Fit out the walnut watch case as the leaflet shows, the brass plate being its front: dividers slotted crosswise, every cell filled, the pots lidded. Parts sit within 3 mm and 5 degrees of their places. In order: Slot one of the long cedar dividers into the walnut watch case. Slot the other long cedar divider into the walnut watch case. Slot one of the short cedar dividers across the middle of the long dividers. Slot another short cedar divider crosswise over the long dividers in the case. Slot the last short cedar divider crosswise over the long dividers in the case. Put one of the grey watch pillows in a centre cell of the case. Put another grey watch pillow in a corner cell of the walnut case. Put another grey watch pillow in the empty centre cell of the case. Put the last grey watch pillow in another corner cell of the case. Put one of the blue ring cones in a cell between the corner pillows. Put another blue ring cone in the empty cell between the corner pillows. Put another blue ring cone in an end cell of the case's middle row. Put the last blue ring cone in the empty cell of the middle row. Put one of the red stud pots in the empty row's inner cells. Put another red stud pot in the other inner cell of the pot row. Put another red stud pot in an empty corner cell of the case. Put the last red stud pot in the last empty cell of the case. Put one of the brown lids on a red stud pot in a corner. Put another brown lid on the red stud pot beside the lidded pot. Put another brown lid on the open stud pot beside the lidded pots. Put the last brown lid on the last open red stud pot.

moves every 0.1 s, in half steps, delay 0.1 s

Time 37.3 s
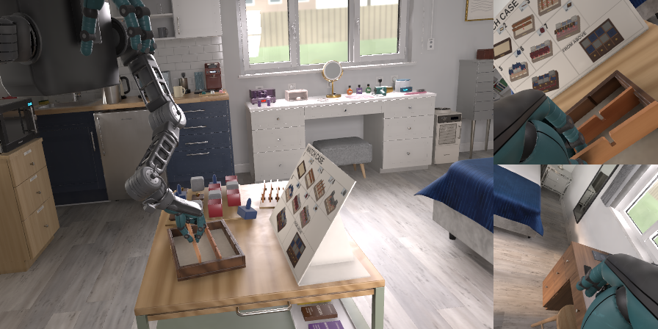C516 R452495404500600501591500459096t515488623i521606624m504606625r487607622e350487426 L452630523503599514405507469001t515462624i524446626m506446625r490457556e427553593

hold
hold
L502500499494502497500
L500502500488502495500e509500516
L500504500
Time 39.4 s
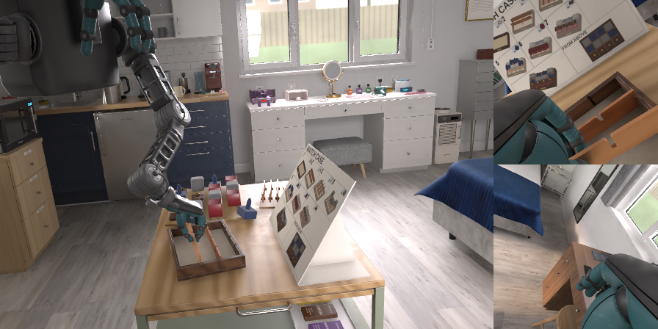C516 R452495404500600501591500459096t515488623i521606624m504606625r487607622e350487426 L452630522501600508406504467001t515462624i524446625m506446625r490457556e430552595

L495504498489500483500
L493506499488502486500
L497506499
L502504499496502497500
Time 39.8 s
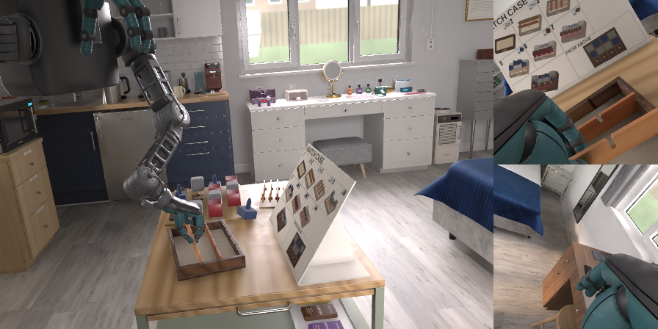C516 R452495404500600501591500459096t515488623i521606624m504606625r487607622e350487426 L451631522509600502406509468001t515462624i524446625m506446625r490457556e429553597

L502504499497502499500
hold
hold
L501500497
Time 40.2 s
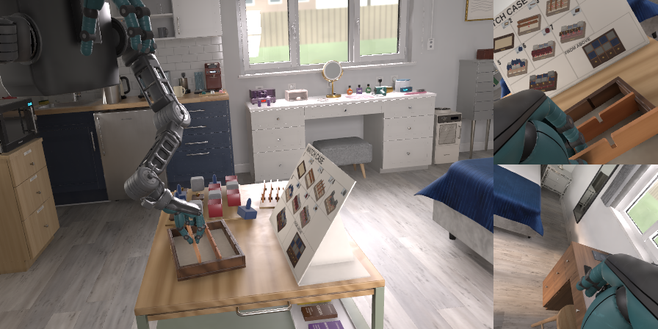C516 R452495404500600501591500459096t515488623i521606624m504606625r487607622e350487426 L452631523509600501406509468001t515462624i524446625m506446625r490457556e430554598

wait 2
L501494497
L503490496503500501500
L503490496
hold
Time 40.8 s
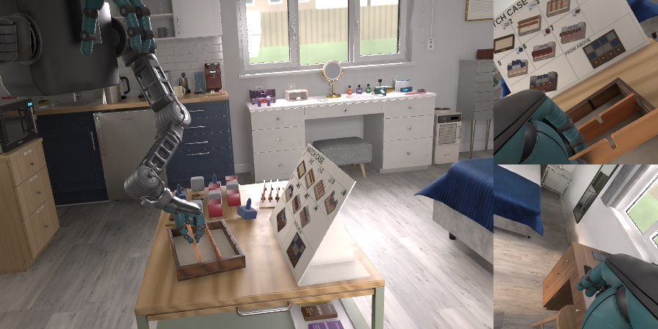C516 R452495404500600501591500459096t515488623i521606624m504606625r487607622e350487426 L452630523509600501406509469001t516462624i524446625m506446625r490457556e430554598

hold
hold
L500502500492502498500
L500502500485502494500
L501506502488500495500
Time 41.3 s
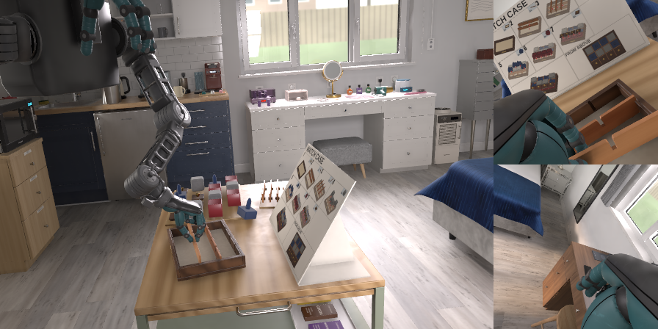C516 R452495404500600501591500459096t515488623i521606624m504606625r487607622e350487426 L452630522510600501405509469001t515462624i524446625m506446625r490457556e430554599

L499506498492500498500
L499506498495498498500
L497504499
L498502496
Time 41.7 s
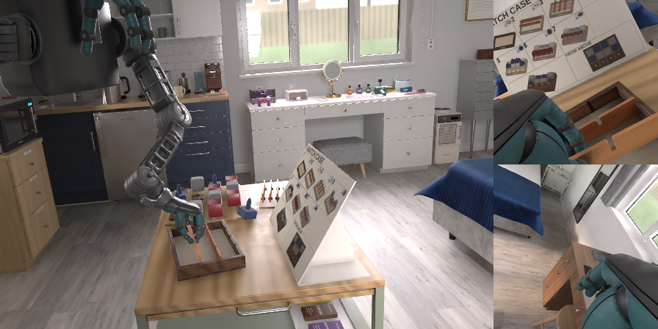C516 R452495404500600501591500459096t515488623i521606624m504606625r487607622e350487426 L452631523512599494406510468001t516462624i524446625m506446625r490457556e430555602

L501500497500498500500
L501500497
hold
hold
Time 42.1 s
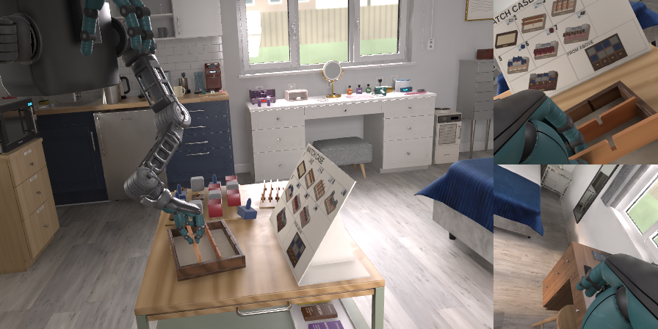C516 R452495404500600501591500459096t515488623i521606624m504606625r487607622e350487426 L452631523513599494406510467001t516462624i524446625m506446625r490457556e429555601

L501490497
L499480498
L499476498
L500478500
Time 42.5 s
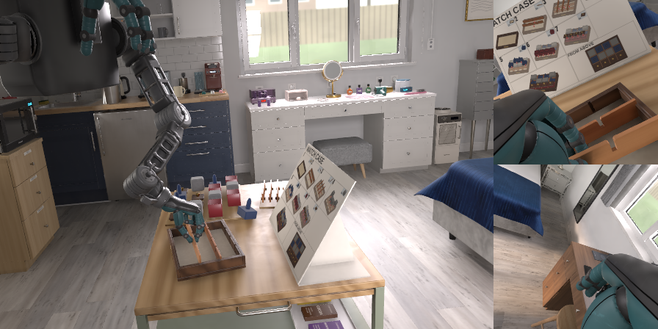C516 R452495404500600501591500459096t515488623i521606624m504606625r487607622e350487426 L452630522512599494406510467001t516462624i524446625m506446625r490457556e430555602

L500486500e511494503
Lt501490497
hold
hold
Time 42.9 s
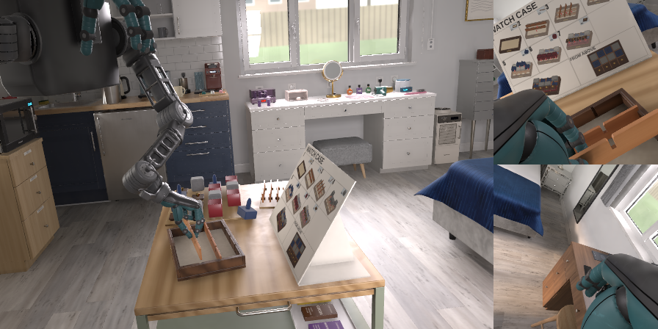C516 R452495404500600501591500459096t515488623i521606624m504606625r487607622e350487426 L452626522513599494406510467001t516462624i524446625m506446625r490457556e431554602

L500500500
hold
L501502502500502500500
L502506504501504502500
L503510505501504502500
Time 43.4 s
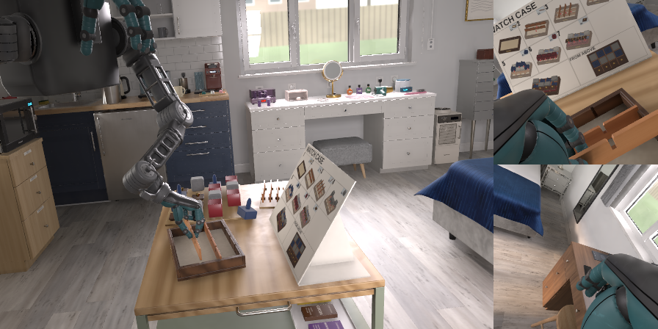C516 R452495404500600501591500459096t515488623i521606624m504606625r487607622e350487426 L452627522512599494406510468001t516462624i524446625m506446625r490457556e431554602

L502510504
L500512500500502500500
L497510499500504500500
L497508499
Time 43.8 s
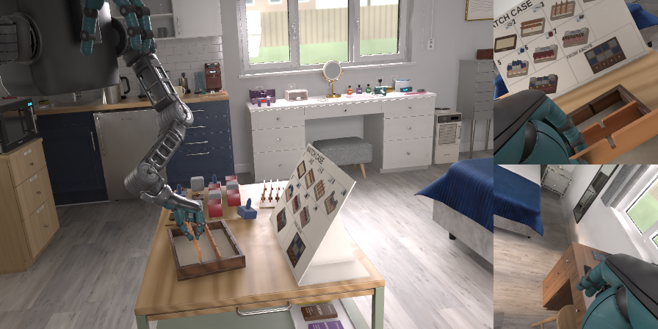C516 R452495404500600501591500459096t515488623i521606624m504606625r487607622e350487426 L452629523512599494405509470001t516462624i524446625m506446625r490457556e431554603

hold
hold
hold
L501500497
L500502496498498501500
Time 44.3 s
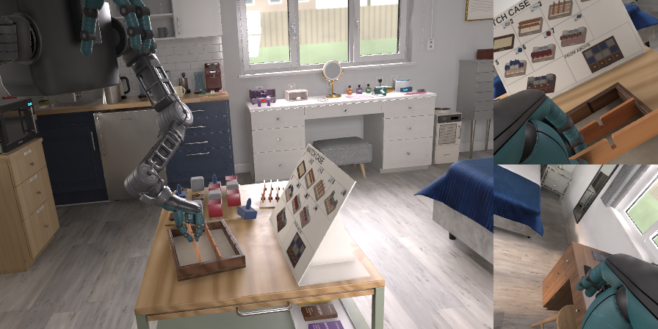C516 R452495404500600501591500459096t515488623i521606624m504606625r487607622e350487426 L452630523511599494405509471001t516462624i524446625m506446625r490457556e431554603

L500504496497498499500
L501506497497500499500
L502506499497502499500
L504504498497504499500
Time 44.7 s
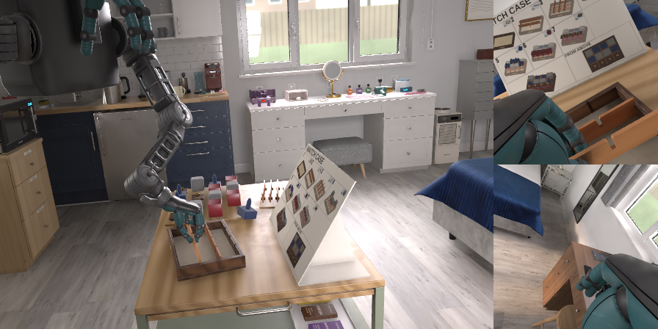C516 R452495404500600501591500459096t515488623i521606624m504606625r487607622e350487426 L452631523512599493405509470001t515462624i524446625m506446625r490457556e431554603

hold
hold
L501500497
hold
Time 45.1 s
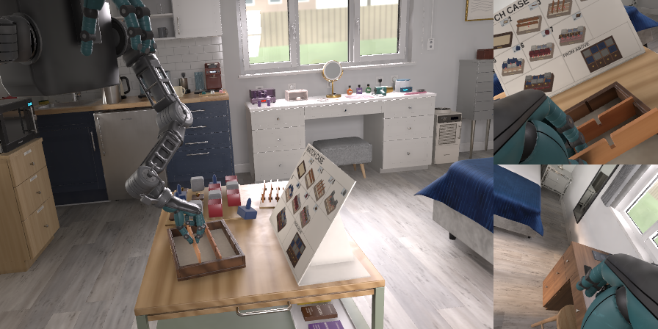C516 R452495404500600501591500459096t515488623i521606624m504606625r487607622e350487426 L452631523512599492405509471001t515462624i524446625m506446625r490457556e431554604

hold
L501504497
L502510499502500499500
L499516498504500498500
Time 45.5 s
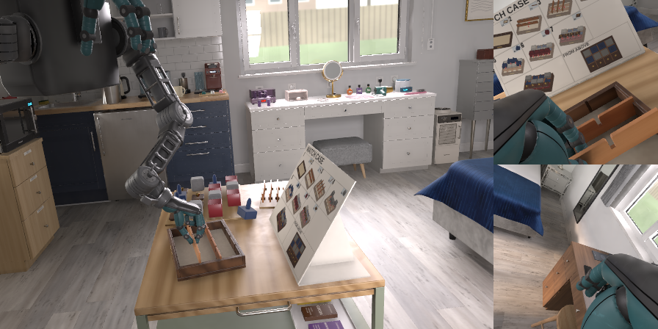C516 R452495404500600501591500459096t515488623i521606624m504606625r487607622e350487426 L452632523512599492405509471001t515462624i524446625m506446625r490457556e431554604

L501520497
L501520497
L502518499
hold
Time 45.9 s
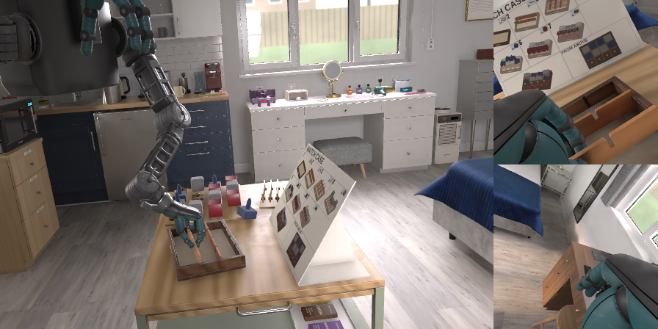C516 R452495404500600501591500459096t515488623i521606624m504606625r487607622e350487426 L452635523513599493405510471001t515462624i524446625m506446625r490457556e429555602

hold
L500502500
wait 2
Lt501495499i499502499m500502499
Lt500501500i500501500m500501500
Lt500502500i500498500m500498500
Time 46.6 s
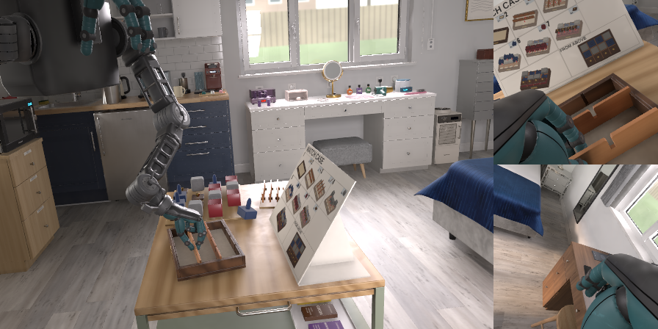C516 R452495404500600501591500459096t515488623i521606624m504606625r487607622e350487426 L452637523513599493405510471001t515462624i524445625m507446625r490457556e429555601

Lt500504500i500496500m500496500
Lt500503500i500495500m500495500
Lt500503500
Lt500501500i500497500m500497500r500502504
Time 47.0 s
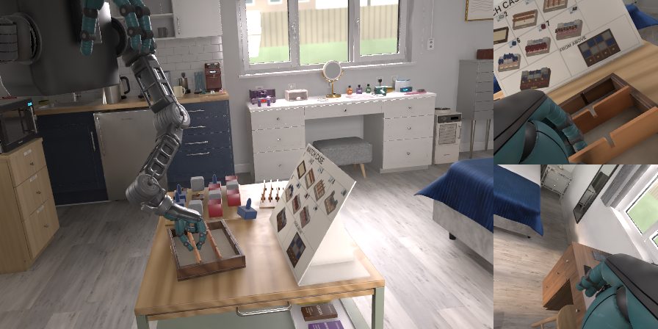C516 R452495404500600501591500459096t515488623i521606624m504606625r487607622e350487426 L452637523513599493405510471009t515466624i524441625m507442625r490457556e429555601

Lr500501505
Lr500501505
Lt500501500r500501505
L500498500r500501505
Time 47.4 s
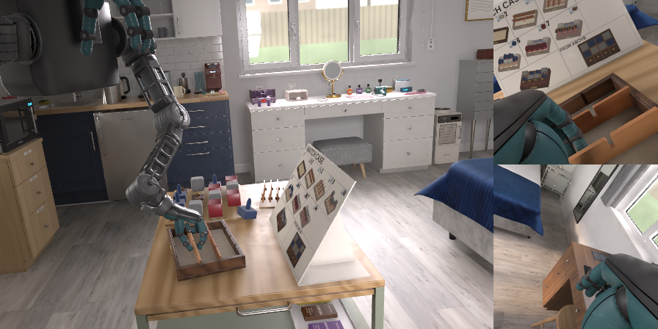C516 R452495404500600501591500459096t515488623i521606624m504606625r487607622e350487426 L452637523513599493405510471012t515466624i524439625m507440625r490458561e428555601

L500496500r500501504
L500482500
L500458500
L506432511500502500500e533490532
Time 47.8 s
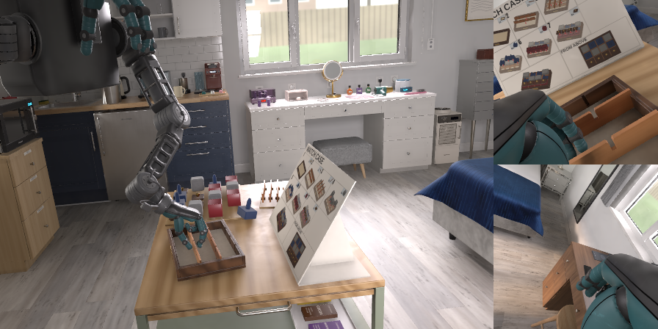C516 R452495404500600501591500459096t515488623i521606624m504606625r487607622e350487426 L452634523513599493405510471013t515467624i524439625m507440625r490459566e429555602

L516414530501506502500e549484553
L532424555504508503500e554482575
L545454583504510503500e548480592
L553482598504508503500e541476605
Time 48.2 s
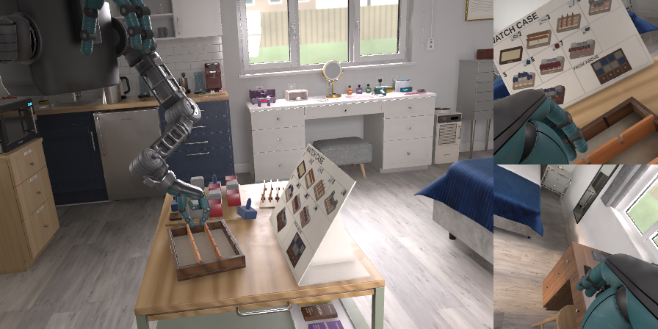C516 R452495404500600501591500459096t515488623i521606624m504606625r487607622e350487426 L456619530512599493404510475013t515467624i524439625m507440625r490459566e437552611

L560496606504508503500e535470606
L561502604504508503500e529466605
L559504604503508501500e523460601
L559502604503508501500e518456600
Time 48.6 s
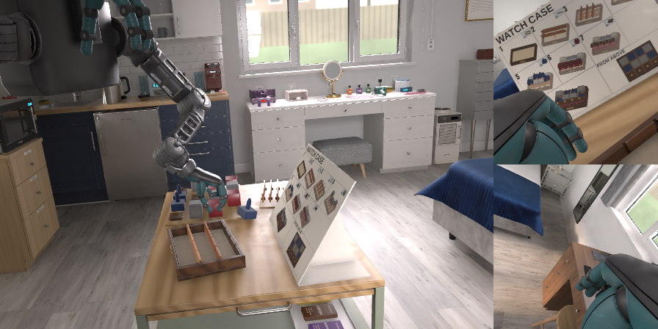C516 R452495404500600501591500459096t515488623i521606624m504606625r487607622e350487426 L468618551510599495402509481013t515467624i524439625m507440625r490459566e445547632

L559502604501506502500e513450595
L561502604502506504500e510448590
L559502604504508503500e505444584
L559502604503508501500e500442580
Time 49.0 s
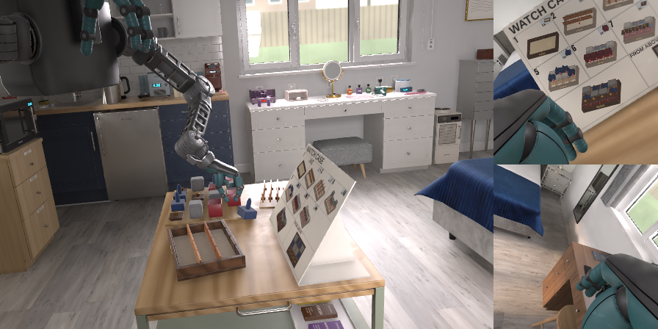C516 R452495404500600501591500459096t515488623i521606624m504606625r487607622e350487426 L480618572509600496401508487013t515467624i524439625m507440625r490459566e448537652

L559502604501508502500e496440573
L562504605501506502500e493442567
L562502605501506502500e491444559
L559502604503508501500
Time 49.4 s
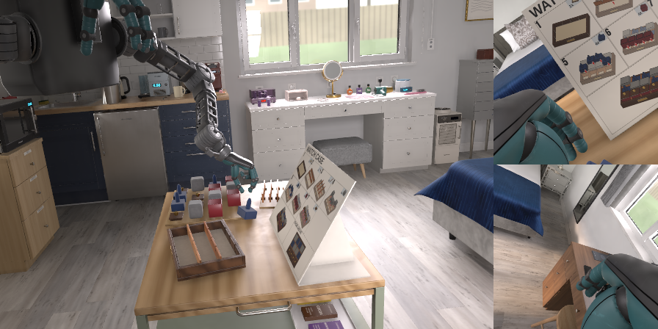C516 R452495404500600501591500459096t515488623i521606624m504606625r487607622e349487426 L493618593508600496401507492013t515467624i524439625m507440625r490459566e448525667

L559500604504508503500
L559502604504508503500
L561502604501508502500
L561502604501506502500
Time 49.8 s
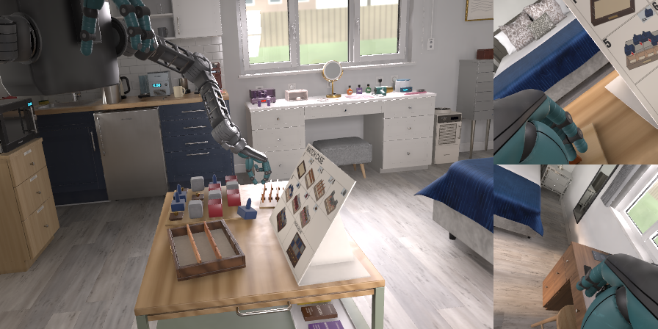C516 R452495404500600501591500459096t515488623i521606624m504606625r487607622e349487426 L505618614506600498400506498013t515467624i524439625m507440625r490459566e445515676

L561502604501506502500
L557508597503508501500
L549522587503508501500e504490503
L536534562503506501500
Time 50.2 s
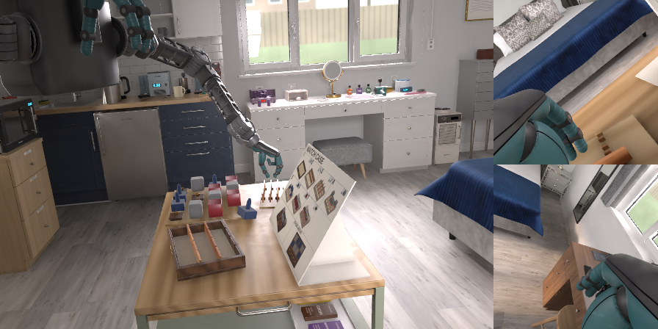C516 R452495404500600501591500459096t515488623i521606624m504606625r487607622e349487426 L517619634505600499400505503013t515467624i524439625m507440625r490459566e443509681

L521544534501506502500
L507540512
hold
hold
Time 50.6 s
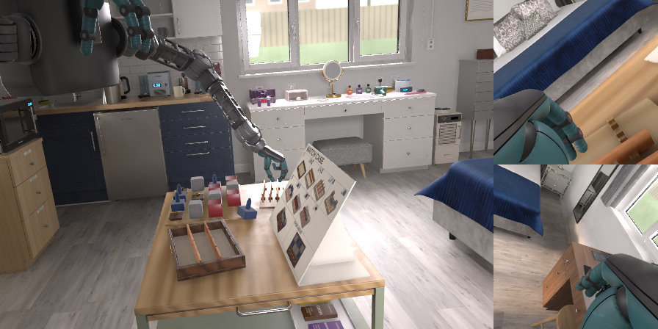C516 R452495404500600501591500459096t515488623i521606624m504606625r487607622e350487426 L520626641504600499400504507013t515467624i524439625m507440625r490459566e445512679

hold
hold
L501512497
L505524497501500497500
L504532495
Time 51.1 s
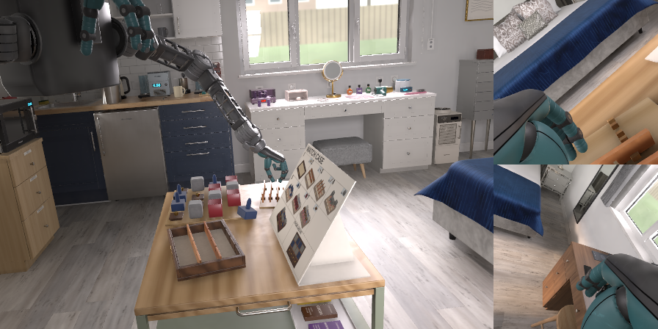C516 R452495404500600501591500459096t515488623i521606624m504606625r487607622e350487426 L521627641504600499400504507013t515467624i524439625m507440625r490459566e445513678

L501532497
L502528499
L500526500
L500516500
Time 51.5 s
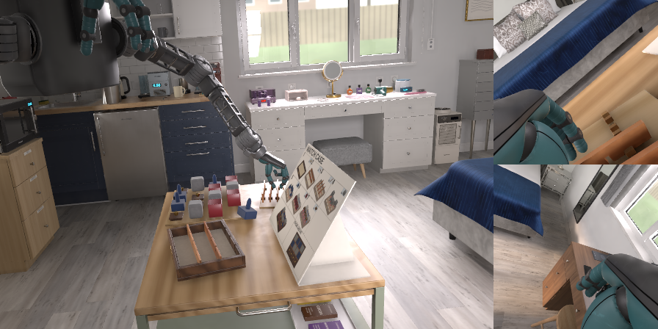C516 R452495404500600501591500459096t515488623i521606624m504606625r487607622e350487426 L521633641505600500400505507013t515467624i524439625m507440625r490459566e445518675

hold
hold
L500500500
hold
Lt500496500i500505500m500505500
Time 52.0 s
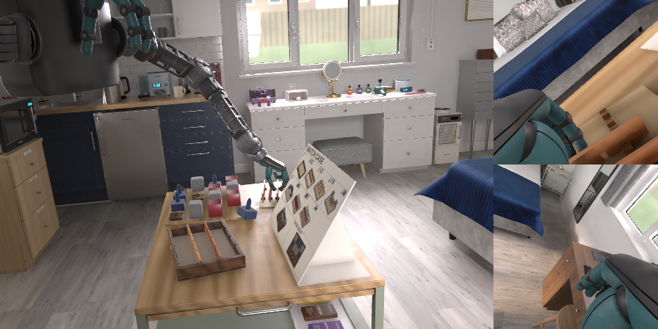C516 R452495404500600501591500459096t515488623i521606624m504606625r487607622e350487426 L521635641505600500400505507013t515467624i524439625m507440625r490459566e445520674

hold
Li500506500m500505500
Lt500497500i500506500m500505500
Lt500497500i500506500m500505500
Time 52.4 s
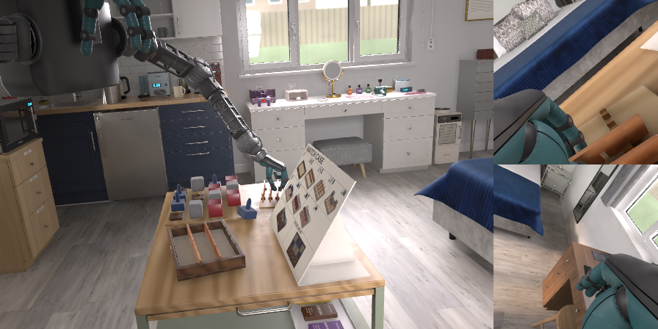C516 R452495404500600501591500459096t515488623i521606624m504606625r487607622e350487426 L521635641505600500400505507004t515464624i524444626m507444625r490459566e445520674

Lt500501500i500502500m500501500
Lt500495498i499502498m499501498
Lt501490497i498503498m499502498r500500497
Lt501488496i498504498m499504498
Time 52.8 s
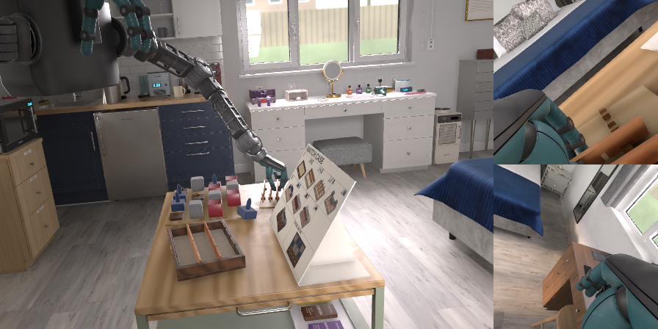C516 R452495404500600501591500459096t515488623i521606624m504606625r487607622e350487426 L521635641505600500400505507002t515464624i524447626m506446625r490459566e445520674

Lm500504498
L500486500i499506498m500506498r500500497
L500460500
L498428496500506500500r500500497
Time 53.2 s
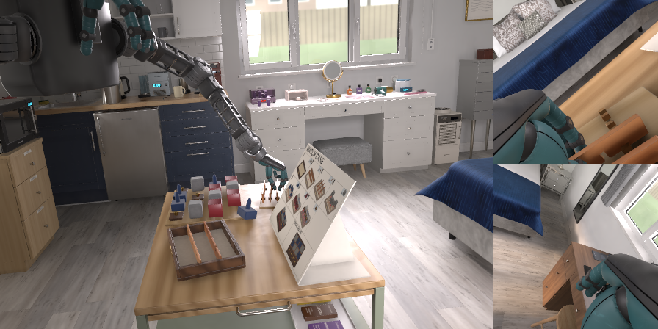C516 R452495404500600501591500459096t515488623i521606624m504606625r487607622e350487426 L521634641505600500400505507001t515462624i523446626m506446625r490459562e445520674

L492404489500518500500r500500497
L479406466500528500500
L461428437502532499500r500499497
L446458409502532499500e500474509
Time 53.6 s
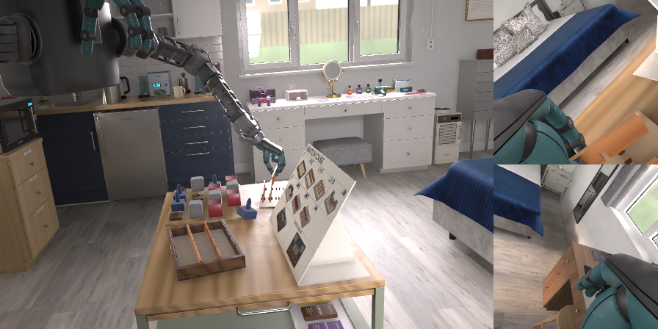C516 R452495404500600501591500459096t515488623i521606624m504606625r487607622e350487426 L518616636505600500402505520001t515462624i524447625m506447625r490459558e444507682

L440482398500530500500
L441494396500528500500r500499499
L439500396500526500500
L438498395500526500500
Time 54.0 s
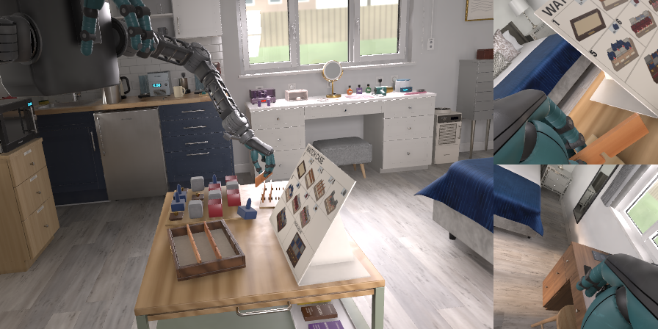C516 R452495404500600501591500459096t515488623i521606624m504606625r487607622e350487426 L507612616506600500408506539001t515462624i524447625m506447625r490458556e444505682

L439498396500528500500
L441498396502528499500e520526471
L441500396502526499500e524528464
L440498394499526498500e524530460
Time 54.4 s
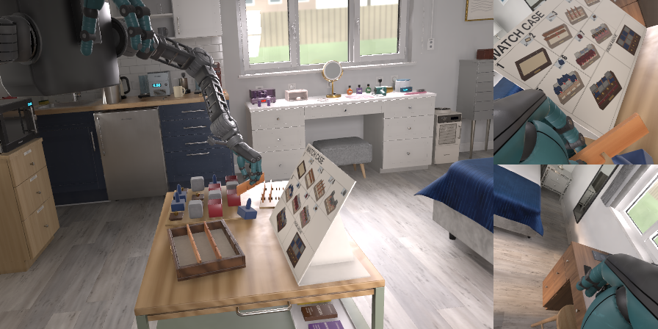C516 R452495404500600501591500459096t515488623i521606624m504606625r487607622e350487426 L494612594506600499417505556001t515462624i524447625m506447625r490458556e447511678

L439498396499528498500
L440498398502528499500
L439500396502526499500
L439498396502526499500
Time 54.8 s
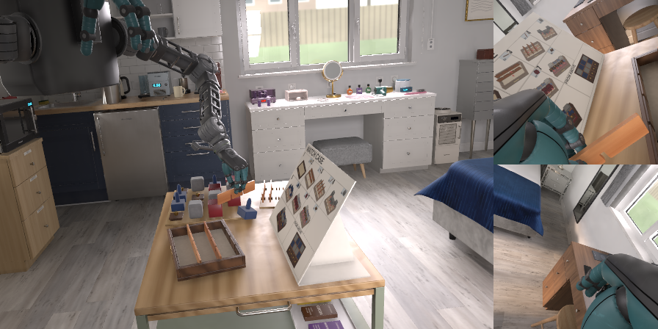C516 R452495404500600501591500459096t515488623i521606624m504606625r487607622e349487426 L482612573507600499429505570001t515462624i524447625m506447625r490458556e452517669

L439498396500526500500e526532436
L442498397499528498500e527528428
L442498397501528497500e526528422
L440502398502528499500
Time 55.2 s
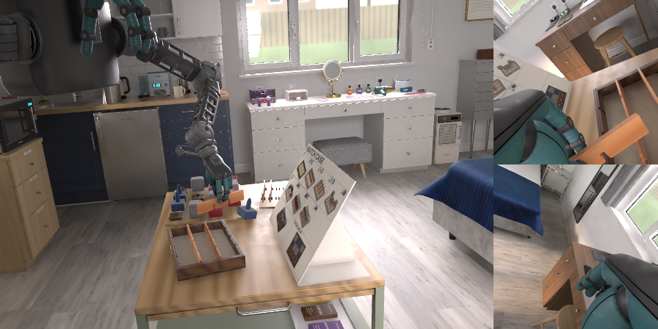C516 R452495404500600501591500459096t515488623i521606624m504606625r487607622e350487426 L470612552507600498444506582001t515462624i524447625m506447625r490458556e456524656

L443508399502528499500
L451522413500528500500
L460540435500526500500
L477552462499522498500e499518448
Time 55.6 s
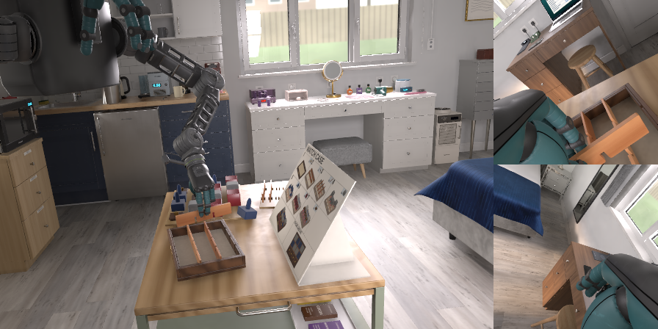C516 R452495404500600501591500459096t515488623i521606624m504606625r487607622e350487426 L459616533507600498461505592001t515462624i524447625m506447625r490458556e459530640

L488556482499518498500
L498542492500512500500
hold
hold
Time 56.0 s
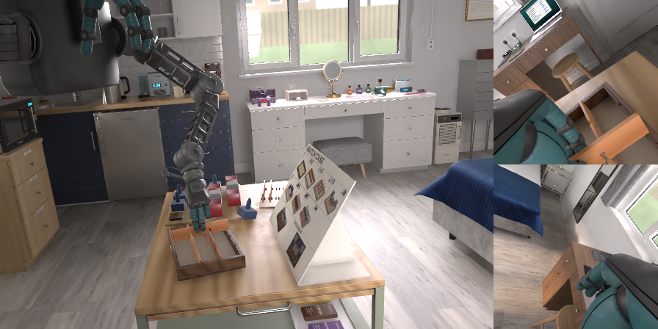C516 R452495404500600501591500459096t515488623i521606624m504606625r487607622e350487426 L457625529507600497471505596001t515462624i524447625m506447625r490458556e459533632

hold
hold
L503502496495500496500
L503502494494500494500
L502502495495498496500
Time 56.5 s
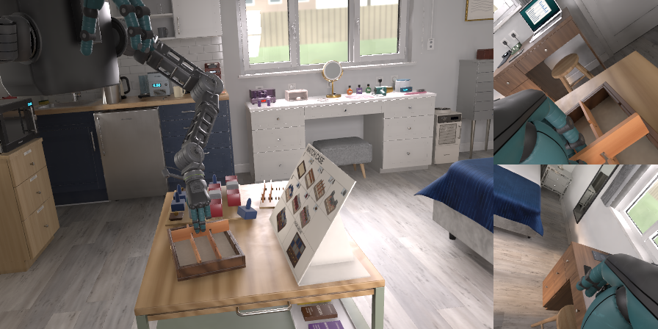C516 R452495404500600501591500459096t515488623i521606624m504606625r487607622e349487426 L457625529508600496471506596001t515462624i524447625m506447625r490458556e458534632

L501500497
L500500500499500498500
hold
L500500500
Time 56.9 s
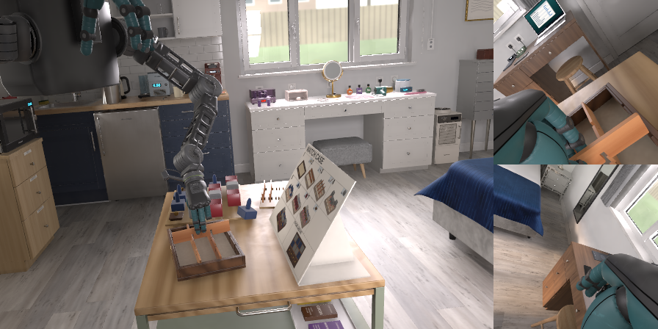C516 R452495404500600501591500459096t515488623i521606624m504606625r487607622e349487426 L457626528510599494471509595001t515462624i524447625m506447625r490458556e457535632

L502502499
L502506499
L500508500
L500510500
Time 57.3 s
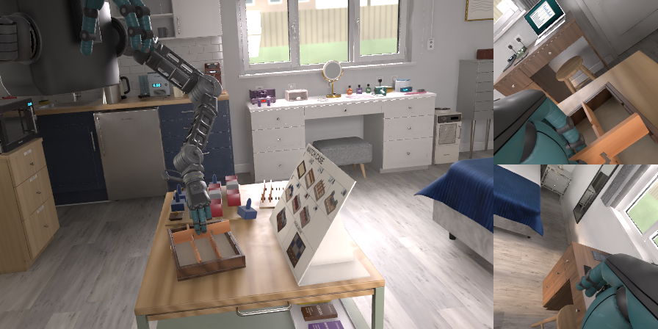C516 R452495404500600501591500459096t515488623i521606624m504606625r487607622e349487426 L458626528510599494471509595001t515462624i524447625m506447625r490458556e457535632

L500510500
L501510497500498500500
L501508497
hold
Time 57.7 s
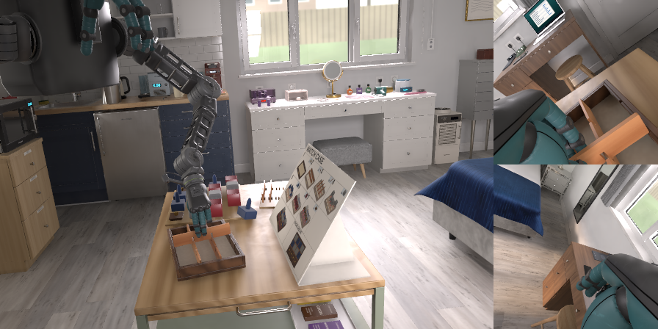C516 R452495404500600501591500459096t515488623i521606624m504606625r487607622e349487426 L458628528510599494470509595001t515462624i524447625m506447625r490458556e456537631

hold
hold
L497502499
L495502498498500501500
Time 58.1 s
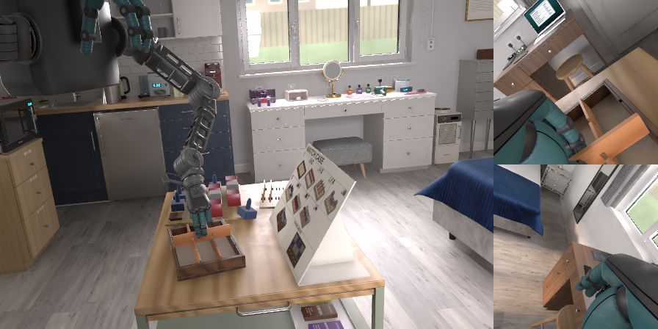C516 R452495404500600501591500459096t515488623i521606624m504606625r487607622e349487426 L458629528510599494470509595001t515462624i524447625m506447626r490458556e456537631

L497504499
L501506502497498504500
L501508502498498505500m499506496r499499499
L501506502
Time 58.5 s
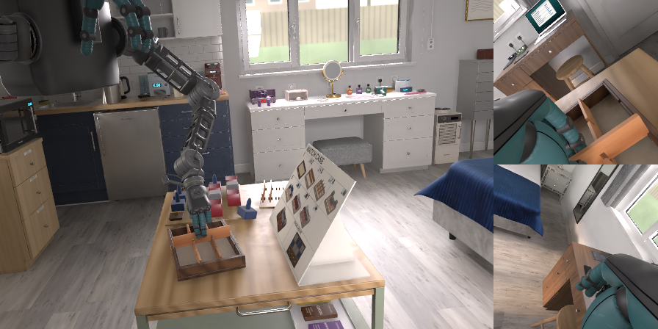C516 R452495404500600501591500459096t515488623i521606624m504606625r487607622e349487426 L457630528509599493469509595001t515462624i524447625m506447625r490458556e455538631

hold
hold
L500500500500498500500
hold
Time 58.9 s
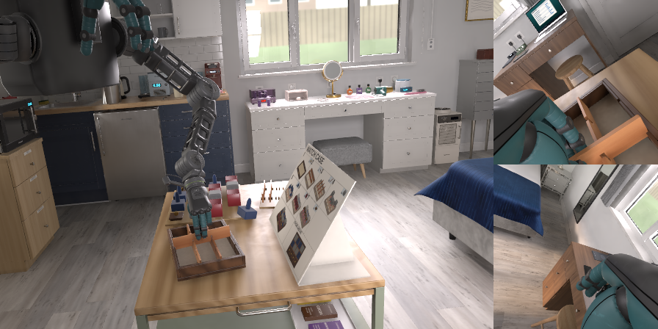C516 R452495404500600501591500459096t515488623i521606624m504606625r487607622e349487426 L457630528508599493469509595001t515463624i524447625m506447625r489457555e455538631

hold
L499494498501502497500
L499488498503502496500
L499488498503502496500
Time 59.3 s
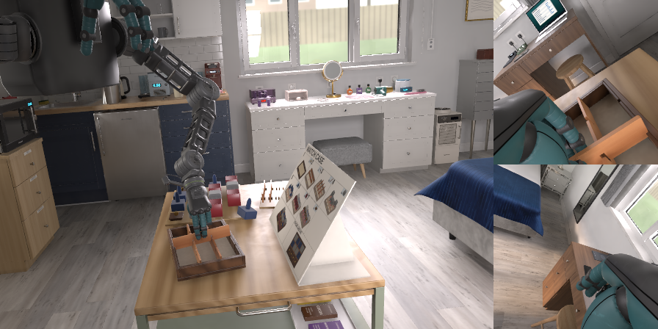C516 R452495404500600501591500459096t515488623i521606624m504606625r487607622e349487426 L457630528508599493469509595001t515463624i524447625m506447625r489457555e455538631

hold
hold
hold
L500504500498500505500
